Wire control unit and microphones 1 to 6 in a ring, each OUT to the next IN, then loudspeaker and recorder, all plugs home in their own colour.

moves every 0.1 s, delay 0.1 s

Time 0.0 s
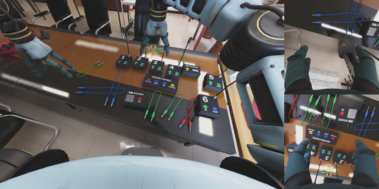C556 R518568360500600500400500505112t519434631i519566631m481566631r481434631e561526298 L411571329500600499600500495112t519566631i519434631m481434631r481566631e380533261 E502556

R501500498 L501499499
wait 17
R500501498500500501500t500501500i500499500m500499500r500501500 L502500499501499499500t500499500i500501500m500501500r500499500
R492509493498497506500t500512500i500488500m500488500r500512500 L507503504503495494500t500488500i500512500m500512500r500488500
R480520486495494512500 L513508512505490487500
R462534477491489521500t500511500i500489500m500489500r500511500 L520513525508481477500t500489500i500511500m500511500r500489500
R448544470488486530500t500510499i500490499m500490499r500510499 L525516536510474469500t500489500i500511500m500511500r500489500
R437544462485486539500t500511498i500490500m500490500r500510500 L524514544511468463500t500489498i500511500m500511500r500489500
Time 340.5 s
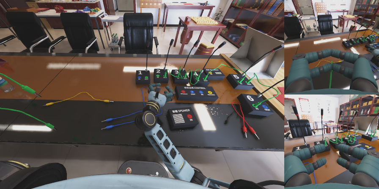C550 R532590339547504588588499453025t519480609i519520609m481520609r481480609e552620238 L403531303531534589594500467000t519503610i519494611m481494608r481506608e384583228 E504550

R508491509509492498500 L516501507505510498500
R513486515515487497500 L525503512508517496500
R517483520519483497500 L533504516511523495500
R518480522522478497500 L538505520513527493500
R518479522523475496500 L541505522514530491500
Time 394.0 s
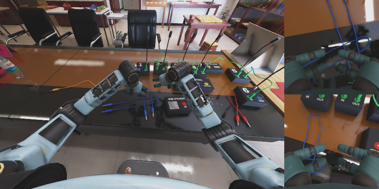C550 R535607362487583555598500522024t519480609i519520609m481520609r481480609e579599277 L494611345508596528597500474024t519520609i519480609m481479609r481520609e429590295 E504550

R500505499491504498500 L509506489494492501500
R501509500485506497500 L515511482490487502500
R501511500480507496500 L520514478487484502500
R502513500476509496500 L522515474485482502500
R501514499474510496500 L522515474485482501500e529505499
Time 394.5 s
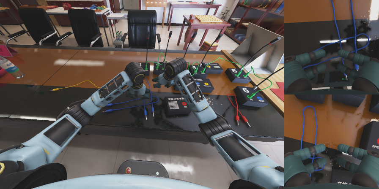C550 R535610362493591541599501516024t519480609i519520609m481520609r481480609e575596281 L499615339502598518599500488024t519520609i519480609m481479609r481520609e435591296 E504550

R501514498474510497500 L519513476486484500500e522503500
R501513497476509497500 L516510480489487500500e515500500
R501511497480508498500 L512507485492490500500e510499501
R500508497484507499500 L508504490495493500500
R500506498489505499500
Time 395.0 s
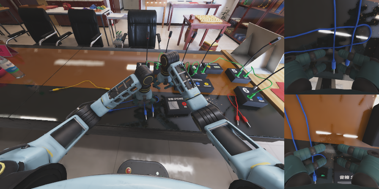C550 R536616361499600509600500503024t519480609i519520609m481520609r481480609e566587289 L506620331499600502600500507024t519520609i519480609m481479609r481520609e443593295 E504550

R500504498492503499500 L502501497
L501500498499500499500
L500500499
hold
L500500499500500500500
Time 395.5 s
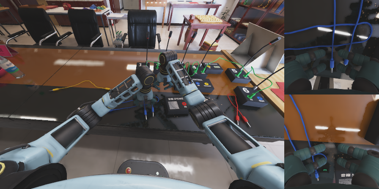C550 R536618361500600500600500499024t519480609i519520609m481520609r481480609e562582292 L506620330500600500600500509024t519520609i519480609m481479609r481520609e444593295 E504550

L500499499
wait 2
Lt500499500i500501500m500501500r500499500
L501502500t500497498i500505497m500506497r500495497
L502512500t500499499i500502499m500502499r500498499
L502522499t500496498i500506497m500506497r500494497
L501526499t500500501i500500501m500500501r500500501
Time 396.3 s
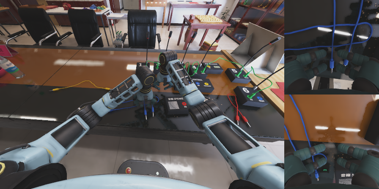C550 R536618361500600500600500499024t519480609i519520609m481520609r481480609e562582292 L507621330500600500600500509019t519518608i519482607m481483608r481518607e444593295 E504550

L500523499t500497499i500505498m500505498r500496498
L499516499t500500501i500500501m500500501r500500501
L499511499t500497498i500505498m500505498r500495498
Lt500500501i500500501m500501501r500500501
Lt500497499i500505498m500505498r500495499
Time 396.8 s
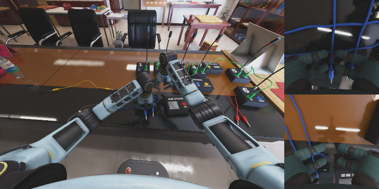C550 R536618361500600500600500499024t519480609i519520609m481520609r481480609e562582292 L507629330500600500600500509014t519516607i519486607m481486607r481515607e444596293 E504550

Lt500501503i500497503m500497503r500502503
Lt500497503i500502503m500503503r500498503
R500499499 Lt500501503i500502503m500503503r500497503
Lt500502502i500503502m500504501r500496501
Li500504501m500505500r500495500
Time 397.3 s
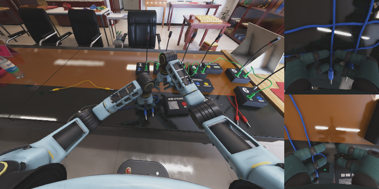C550 R536618361500600500600500499024t519480609i519520609m481520609r481480609e562582292 L507629330500600501600500509010t519514608i519488608m481489609r481512609e443596293 E504550

Lt500502501i500499501m500505500r500495500
Lm500505500r500495500
Lt500498500i500503499m500503498r500497498
Lt500495498i500507496m500507494r500493494
Lt500493496i500512493m500511490r500489490
